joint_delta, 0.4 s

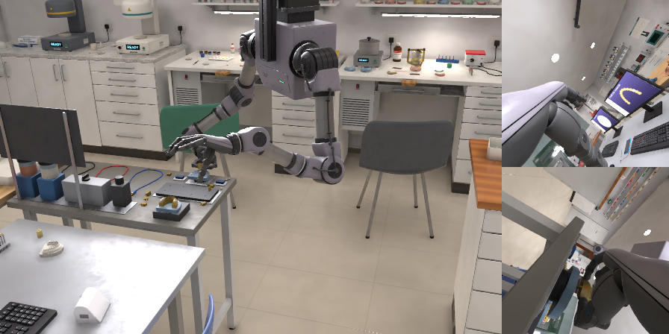R joints -14 39 64 132 -99 155, 266 -323 54, 72 69 -7, -67 73 14, 19, tips 15 23 108, 23 68 109, 5 45 66, -12 41 59, -27 39 54. L joints 0 18 125 0 -35 0, 559 338 376, 80 19 -57, -60 25 -76, 96, tips 15 12 123, 26 -105 124, 5 -106 125, -16 -106 122, -40 -102 103. Torso joints 718. Base. Camera 989 1619 958, -41 -82 -40, -89 46 -3

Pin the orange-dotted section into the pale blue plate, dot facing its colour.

R516490471486484490485t501502499i500498499m500500500r500500501l500500500 Li500500500m500500500 B500500500
